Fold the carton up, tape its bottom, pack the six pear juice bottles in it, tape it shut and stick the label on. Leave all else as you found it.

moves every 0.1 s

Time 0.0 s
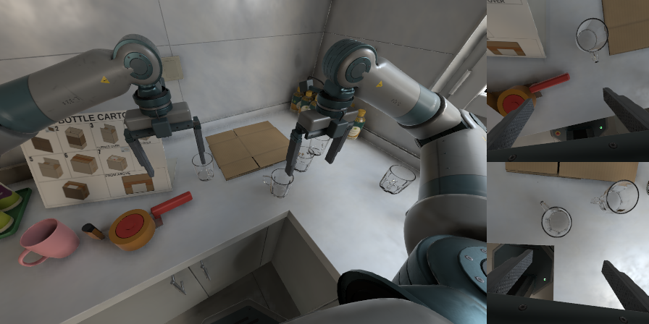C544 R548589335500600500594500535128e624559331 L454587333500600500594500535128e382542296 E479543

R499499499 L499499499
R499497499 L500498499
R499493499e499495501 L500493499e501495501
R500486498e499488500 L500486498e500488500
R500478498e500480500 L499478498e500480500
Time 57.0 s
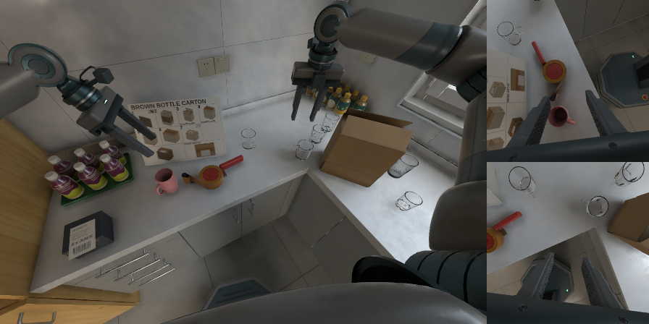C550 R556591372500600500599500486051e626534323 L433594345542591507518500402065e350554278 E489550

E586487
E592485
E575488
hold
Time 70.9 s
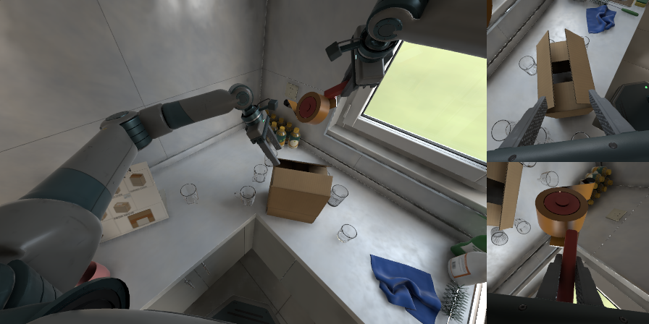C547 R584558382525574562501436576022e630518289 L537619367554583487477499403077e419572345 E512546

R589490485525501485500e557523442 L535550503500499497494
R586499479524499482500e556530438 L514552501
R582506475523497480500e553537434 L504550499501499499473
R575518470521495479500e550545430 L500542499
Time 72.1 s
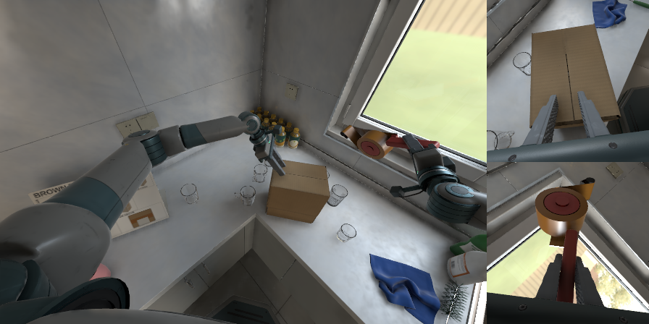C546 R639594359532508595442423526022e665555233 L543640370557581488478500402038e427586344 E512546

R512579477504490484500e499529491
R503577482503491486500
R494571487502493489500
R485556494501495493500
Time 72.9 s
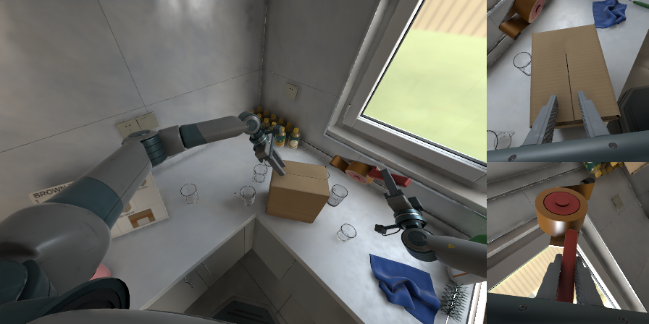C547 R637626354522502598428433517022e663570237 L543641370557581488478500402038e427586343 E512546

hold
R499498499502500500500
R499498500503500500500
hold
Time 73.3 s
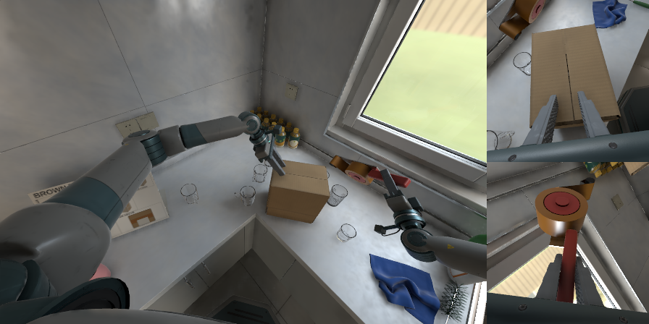C546 R637627354522501598428433517022e662571237 L543641370557581488478500402038e427586344 E512546

R499497500
hold
R499497499
R499499493501502506500
R500502484501505514500
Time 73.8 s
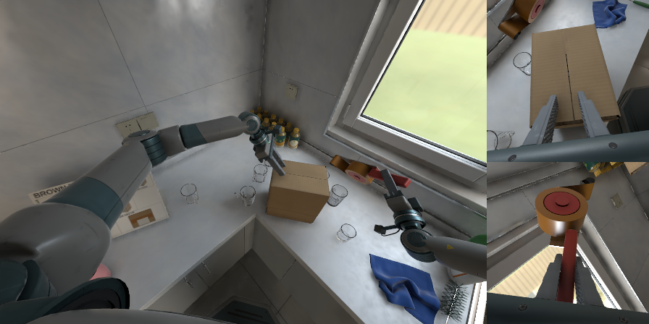C546 R637626354522501598428432517022e662571237 L543641370557581488478500402038e427586344 E512546

R501507469499509527500e504496485
R502511455498513538500
R499516445497516547500
R495521439497518551500
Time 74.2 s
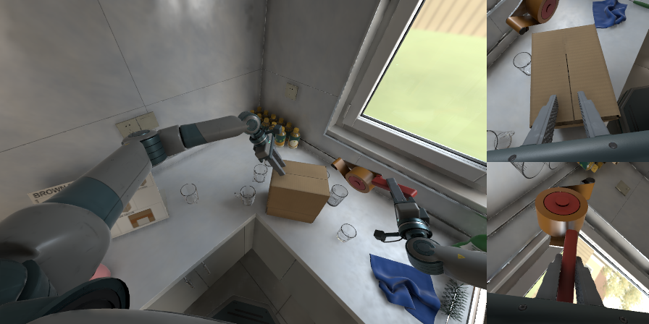C547 R637629342531513594457413526022e664569230 L543640370557581488478500402038e427586344 E512546

R489527438497518553500
R484533437497519554500
R477539437497519554500
R471544438496519554500
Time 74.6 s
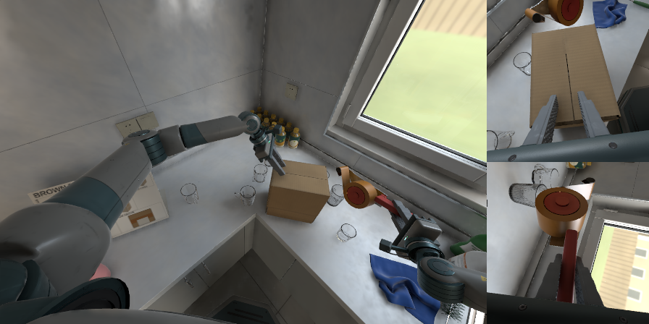C546 R634639323535535587515407532022e665568220 L543640370557581488478500402038e427586344 E512546

R464550439496518554500e501498482
R459553441496517553500e500501485
R453557444496517552500
R450560446496517550500
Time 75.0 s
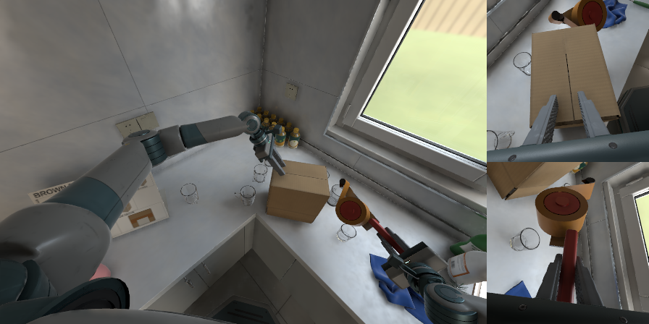C546 R622655305525556579568432527022e665569215 L543640370557581488478500402038e427586344 E512546

R447561449496516548500
R445562452496515546500
R445562456496513543500
R448560461496512539500
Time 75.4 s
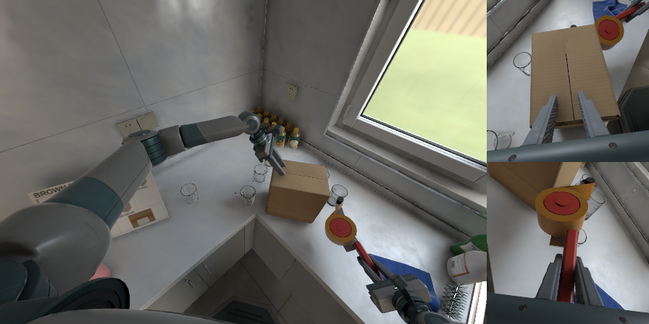C546 R606675291507567574595473515022e663577216 L543640370557581488478500402038e427586344 E512546

R460553471497509529500e491533511
R474543481498506519500
R487531491
R494521496
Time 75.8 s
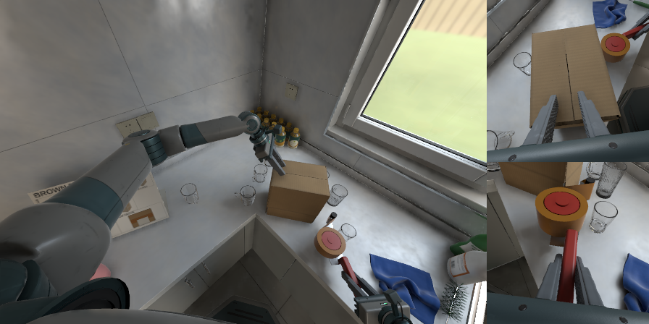C546 R596690283495570571600499507022e660586219 L543640370557581488478500402038e427586344 E512546

R497511499
hold
hold
hold
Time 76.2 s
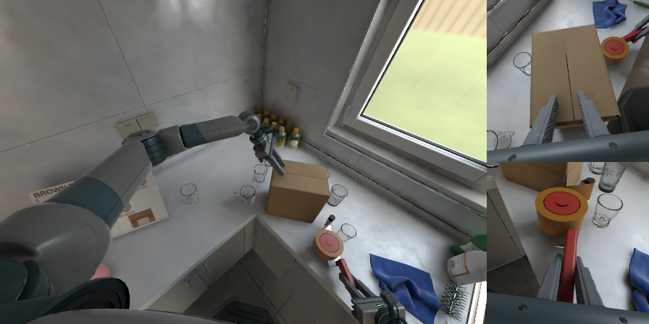C546 R596693283495570571600500507022e660588220 L543640370557581488478500402038e427586344 E512546

hold
hold
hold
R499498502
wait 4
R499501500
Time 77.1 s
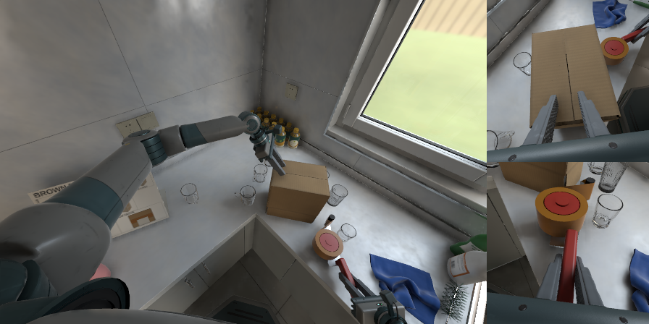C546 R596693284495570571600500507022e660588220 L543640370557581488478500402038e427586344 E512546

R499505500
R499512500
R499517500
R499517500
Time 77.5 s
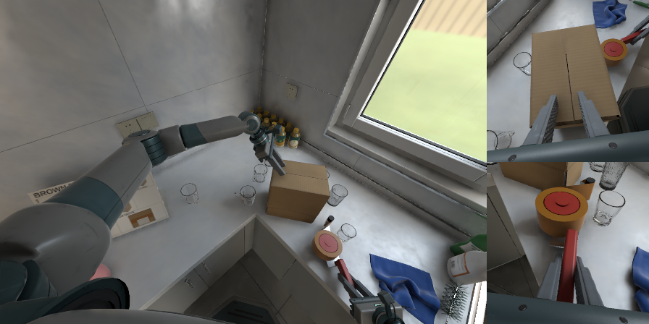C546 R596697284495570571600500507022e659591221 L543640370557581488478500402038e427586344 E512546

R499513500
R499507500
R499503501501500500536
hold
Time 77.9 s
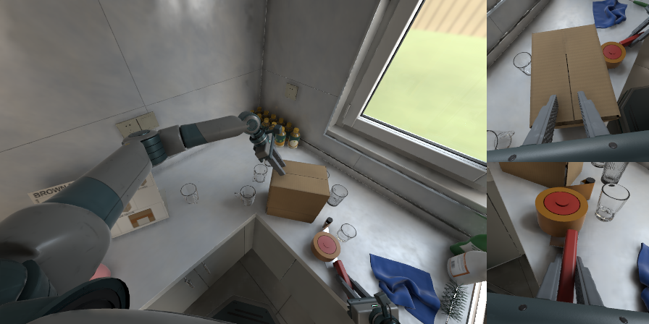C546 R596700284495570571600500507027e658593222 L543640370557581488478500402038e427586344 E512546

R499500500
R499500500500500500500
hold
hold
hold
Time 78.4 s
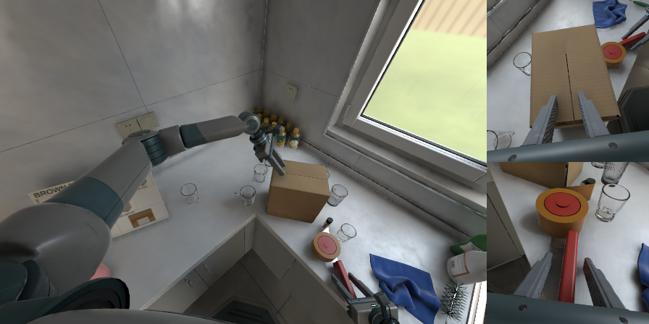C546 R596700284495570572600500507058e658593222 L543640370557581488478500402038e427586344 E512546

R500494501495500500500
R500488503489500499500
R500483505482500498500
R499481507477500498500e509470525
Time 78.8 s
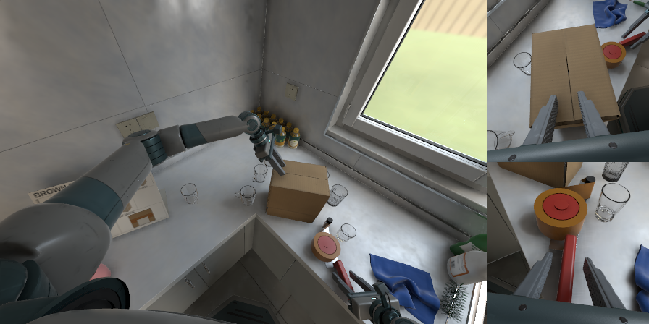C546 R596697285496577563600499507058e659590224 L543640370557581488478501402038e427586344 E512546

R498480507473500498504
R497481507471500498500
R497482506469499498500
R497483506468499498500
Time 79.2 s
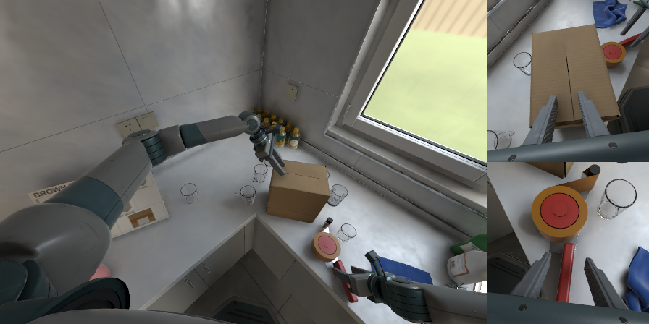C546 R596692287498592538600500507062e661581234 L543640370557581488478500402038e427586344 E512546

R497482506467499498500e492469563
R498482505468500497500e490471562
R498483505473500498503e488481550
R498487503480500498500e491490533
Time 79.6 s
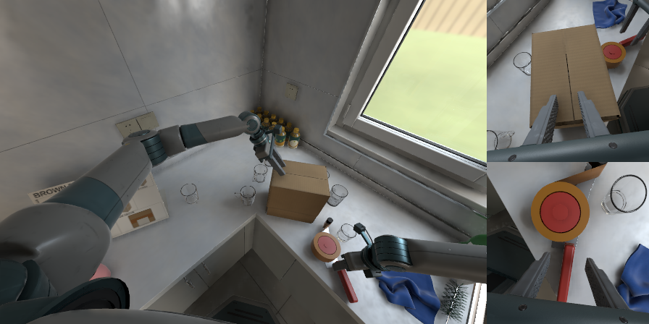C547 R596687289499600508600500507065e659573250 L543640370557581488479500402038e427586344 E512546

R499491501488500499495
R499496500
hold
hold
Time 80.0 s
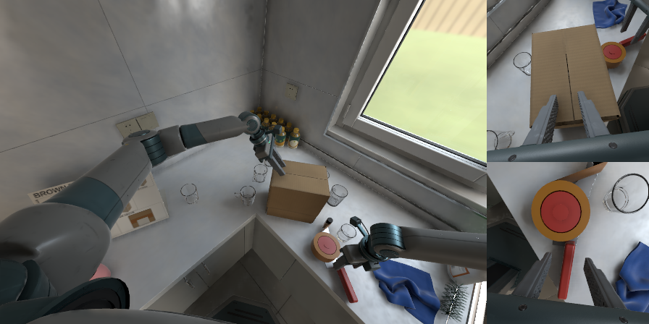C546 R595686289500600500600500508060e658572254 L543640370557581488479500402038e427586344 E512546

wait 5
R500500500
hold
R500500499
hold
hold
hold
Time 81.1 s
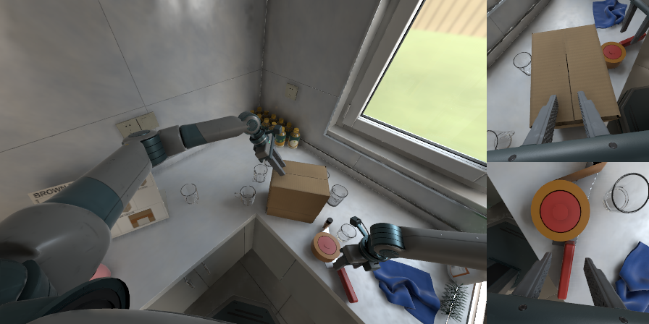C546 R596686289500600500600500508060e658572255 L543640370557581488479500402038e427586344 E512546

R499508500
R500517499
R500532499
R501541498
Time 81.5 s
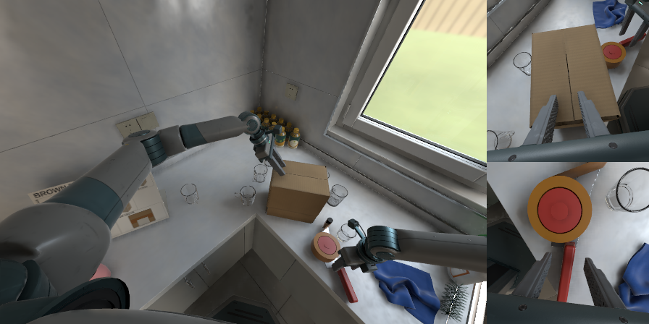C546 R596692289500600500600500508060e657574255 L543640370557581488479500402038e427586344 E512546

R501540498
R500533498
R500520499
hold
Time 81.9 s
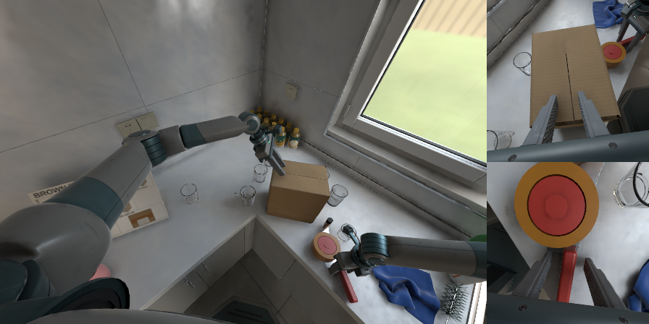C546 R596702288500600500600500507060e654581257 L543640370557581488479500402038e427586344 E512546

hold
R499501500
hold
R499500500500499500460
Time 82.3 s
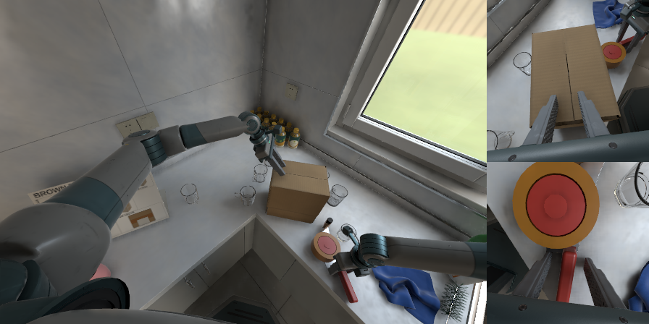C546 R596702288500600500600500508054e654581257 L543640370557581488479500402038e427586344 E512546

R499499500500500500460
R499499500500500500461
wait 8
R499498500
hold
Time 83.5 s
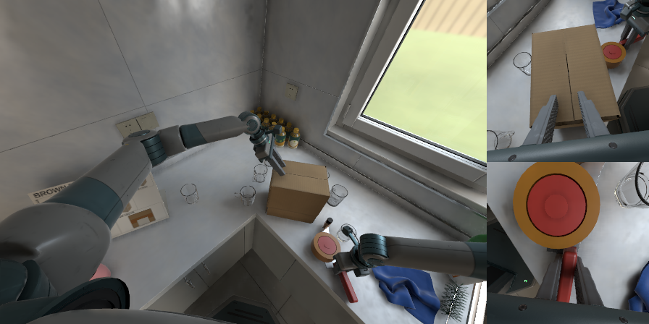C546 R596702288500600500600500508022e654582257 L543640370557581488479500402038e427586344 E512546

hold
R499487500e502491502
R499474500
R500451501
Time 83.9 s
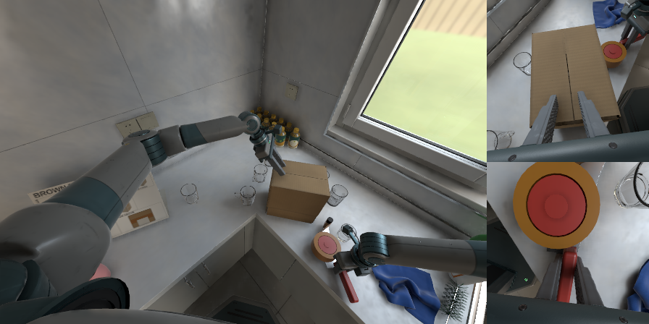C547 R596700288500600500600500508022e654579257 L543640370557581488479500402038e427586344 E512546

R502431502501499499500
R510421510502496496500e514456486
R520421520503492492500e511455491
R533426532504488487500e506456499
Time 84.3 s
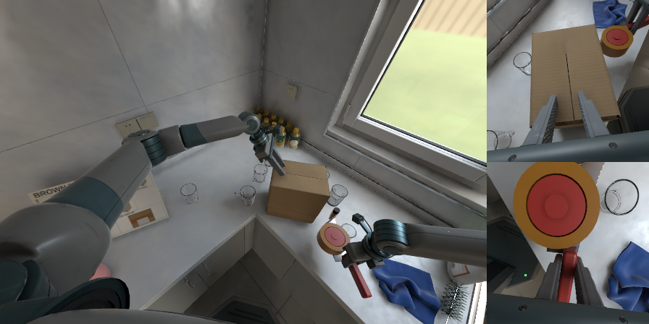C546 R598679291503600501599496511022e659568253 L543640370557581488479500402038e427586344 E512546

R543431542506484483500e503459502
R549434549507480478500e500461508
R552435553509477474500
R553437555510474470500
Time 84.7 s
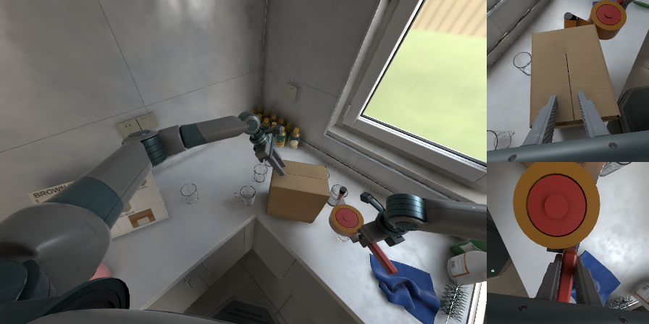C546 R612659304522597509593476529022e659556254 L543641370557581488479500402038e427586344 E512546

R552438556511471467500e497479509
R548442554511469466500e498488505
R543446551512469465500e499497501
R538452548512468465500e502505496
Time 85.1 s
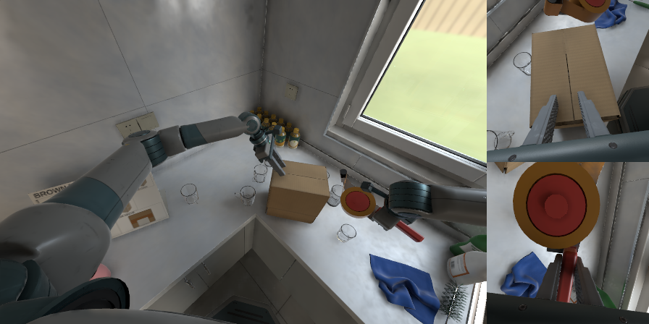C547 R628642320547583530566444550022e659550256 L543641370557581488479500402038e427586343 E512546

R533456545512468464500e503510491 Le504506499
R528460542512468464500e505516484
R523464539512468465500e507521477
R518469536512468465500e509523471
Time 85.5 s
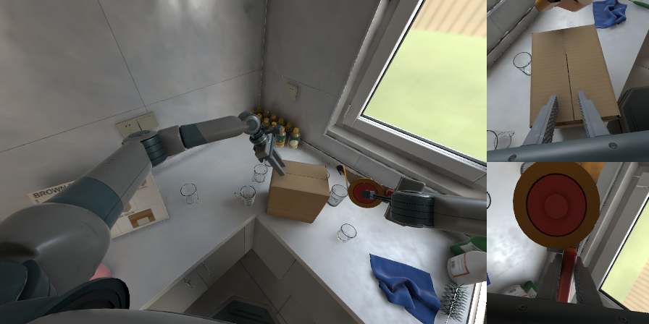C547 R637629333559558556522421558022e660554252 L543640370557581488479500402038e427586343 E512546

R514472533512468465500e509524466
R510476530512468464500e509521465
R505479528512467465500e507521463
R502484524511468465500e506517466
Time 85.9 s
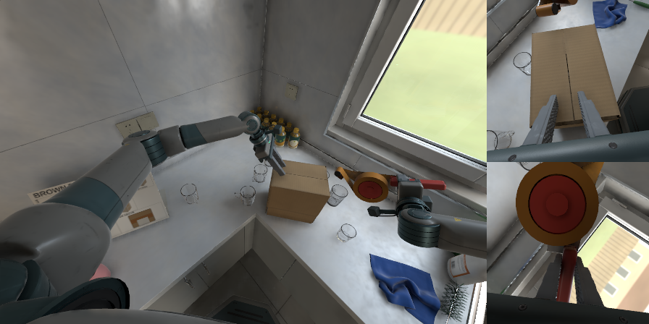C547 R641622343553528580474416547022e663561242 L543640370557581488479500402038e427586343 E512546

R497489521511469466500e505516469
R491499518509472469500e502517480
R485508516508476473500
R480516512505483481500
